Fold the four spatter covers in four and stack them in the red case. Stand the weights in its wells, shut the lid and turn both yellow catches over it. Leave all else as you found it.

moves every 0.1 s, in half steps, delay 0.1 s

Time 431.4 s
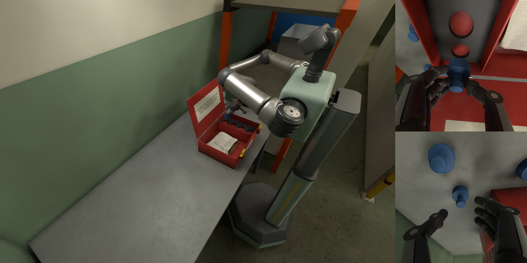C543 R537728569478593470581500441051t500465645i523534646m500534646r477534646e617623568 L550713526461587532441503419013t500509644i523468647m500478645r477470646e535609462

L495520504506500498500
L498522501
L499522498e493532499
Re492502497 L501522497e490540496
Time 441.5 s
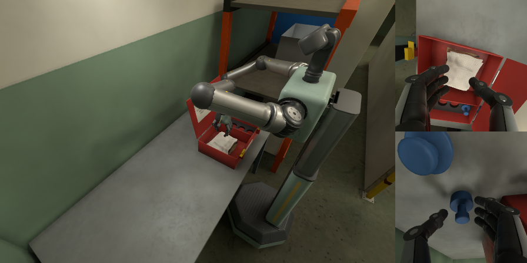C543 R533741565478593470581500441051t500465645i523534646m500534646r477534646e611632564 L532694457500600501410500543039t500524645i523469647m500467646r477470646e504591396

hold
L502498499500500500500
hold
R501498497t500509500m500493500
Rt500508501m500495501
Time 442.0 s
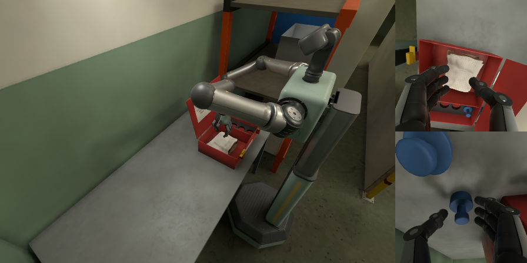C543 R533742565478593470581500441051t500465645i523534646m500534646r477534646e611632564 L532694457500600500410500544039t500524645i523469647m500467646r477470646e504591396

Rt500514498m500490498
Rt500514498m500490498
Rt500514497m500490497
Rt500513497m500490497
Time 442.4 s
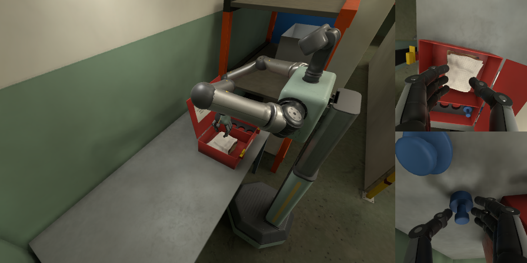C543 R533742565478593470581500441028t500478644i523534646m500523645r477534646e611632564 L532694457500600500410500544039t500524645i523469647m500467646r477470646e504591396

Rt500512497m500490497
Rt500511498m500491497
Rt500509499m500491496
hold
